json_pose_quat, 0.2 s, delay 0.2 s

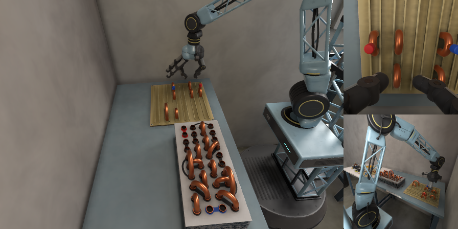R 548 -293 113, 7 2 -100, 100 2 7, 33, tips 0 -29 176, 30 124 157, 0 27 178, -30 124 157. Base. Camera 684 685 694, -1 -75 -66, -100 6 -5
{"arm": {"position": [0.548, -0.293, 0.113], "rotation": [0.020, 0.700, 0.713, 0.030], "gripper": 0.033, "thumb": [0.000, -0.029, 0.176], "index": [0.030, 0.124, 0.157], "middle": [0.000, 0.027, 0.178], "ring": [-0.030, 0.124, 0.157]}, "base": [0.000, 0.000, 0.000]}

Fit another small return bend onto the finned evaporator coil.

{"arm": {"position": [0.549, -0.330, 0.074], "rotation": [0.022, 0.700, 0.713, 0.028], "thumb": [0.000, -0.030, 0.176]}}
